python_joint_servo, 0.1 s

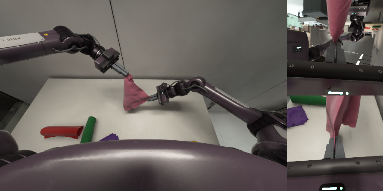R joints 37 50 -56 103 -52 12 -155, 438 -33 1091, 1 82 -57, 99 9 15, 2. L joints 112 50 -122 96 -23 74 -125, 449 83 1311, -46 -81 -37, 87 -49 0, 2. Torso joints 944. Base. Head 0 58. Camera 126 0 1640, 53 0 -85, 0 -100 0
right.servo_j([0.650, 0.868, -0.977, 1.796, -0.902, 0.201, -2.697])
right.gripper.move(0.002)
left.servo_j([1.949, 0.876, -2.129, 1.667, -0.393, 1.287, -2.179])
left.gripper.move(0.002)
torso.move(0.944)
base.move(0.000, 0.000, 0.000)
head.move(0.000, 1.013)

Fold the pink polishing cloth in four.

right.servo_j([0.638, 0.910, -0.963, 1.874, -0.870, 0.113, -2.669])
right.gripper.move(0.003)
left.servo_j([1.931, 1.011, -2.085, 1.778, -0.394, 1.141, -2.108])
left.gripper.move(0.003)
head.move(0.000, 1.012)
